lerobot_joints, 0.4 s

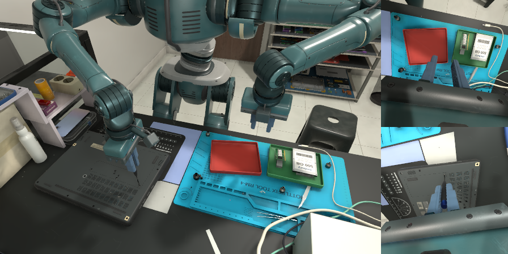R joints 96 1 -113 69 -75 71 -31, 501 27 128, -1 0 -100, 100 8 -1, 10. L joints 114 76 -123 124 -80 90 -135, 298 325 178, -27 1 -96, 2 100 0, 31. Torso joints 413. Base. Camera 824 327 625, -69 -28 -67, -35 94 -3
{"right_j1.pos": 95.6, "right_j2.pos": 1.4, "right_j3.pos": -113.4, "right_j4.pos": 68.5, "right_j5.pos": -75.1, "right_j6.pos": 71.2, "right_j7.pos": -31.4, "right_grip.pos": 9, "left_j1.pos": 114.3, "left_j2.pos": 75.7, "left_j3.pos": -123.1, "left_j4.pos": 124.5, "left_j5.pos": -79.6, "left_j6.pos": 89.9, "left_j7.pos": -135.0, "left_grip.pos": 28, "t1.pos": 412.9, "forward.pos": 0.0, "left.pos": 0.0, "turn_left.pos": 0.0}

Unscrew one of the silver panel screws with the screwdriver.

{"right_j1.pos": 92.7, "right_j2.pos": 2.4, "right_j3.pos": -109.5, "right_j4.pos": 68.1, "right_j5.pos": -79.0, "right_j6.pos": 73.6, "right_j7.pos": -87.1, "right_grip.pos": 0, "left_j1.pos": 114.3, "left_j2.pos": 75.7, "left_j3.pos": -123.1, "left_j4.pos": 124.3, "left_j5.pos": -79.6, "left_j6.pos": 89.9, "left_j7.pos": -135.1, "left_grip.pos": 28, "t1.pos": 412.7, "forward.pos": -0.2, "left.pos": 0.0, "turn_left.pos": 0.0}
